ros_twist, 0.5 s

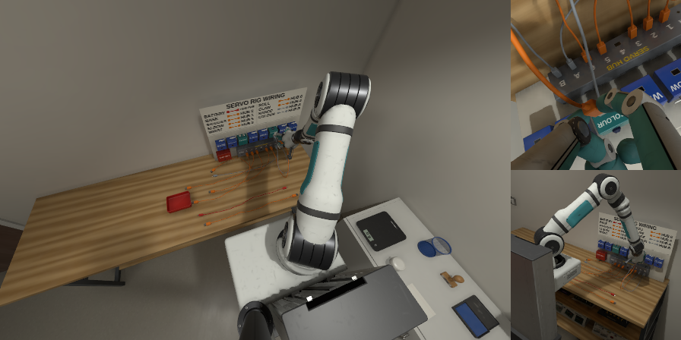R 644 -223 189, 64 17 -75, 73 17 66, 38, tips 0 28 100, 13 -4 146, 16 22 108, -15 20 107, -14 -4 147. Camera 10 161 950, 53 -18 -83, -33 -95 0

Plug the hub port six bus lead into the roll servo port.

twist: {linear: {x: 0.098, y: -0.108, z: -0.061}, angular: {x: 0.00, y: 0.01, z: -0.40}}
gripper: {position: 0.038}
thumb: {thumb_x: 0.000, thumb_y: 0.000, thumb_z: 0.000}
index: {index_x: 0.000, index_y: 0.000, index_z: 0.000}
middle: {middle_x: 0.000, middle_y: 0.000, middle_z: 0.000}
ring: {ring_x: 0.000, ring_y: 0.000, ring_z: 0.000}
little: {little_x: 0.000, little_y: 0.000, little_z: 0.000}
